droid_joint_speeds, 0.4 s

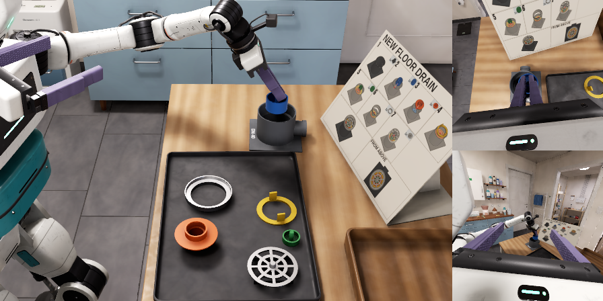R joints 78 46 -15 139 -88 64 40, 317 -38 443, 44 90 -7, 89 -44 -7, 128. L joints 79 48 -53 83 -125 94 41, 641 384 151, 51 16 -85, 30 -95 0, 9. Torso joints 300. Camera 770 -817 939, -17 76 -63, 98 22 1

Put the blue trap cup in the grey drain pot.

[0.00, 0.00, 0.00, 0.00, 0.00, 0.00, 0.00, 0.00, -0.20, 0.12, -0.01, 0.02, -0.01, -0.22, -0.03, 1.00, 0.000]
